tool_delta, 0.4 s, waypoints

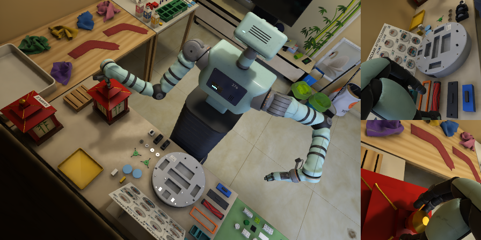R -195 1029 790, 8 98 -19, -31 20 93, 39, tips 13 14 104, 20 65 106, 5 65 105. L 699 985 282, -1 100 1, 100 1 4, 18, tips 13 -18 104, 13 -60 106, 5 -37 63. Base. Camera 1320, 19 85 50, 98 -22 0

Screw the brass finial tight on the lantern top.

R498501494477496447501t500500500i500500500m500500500 L500500500t500500500i500499500m500500500
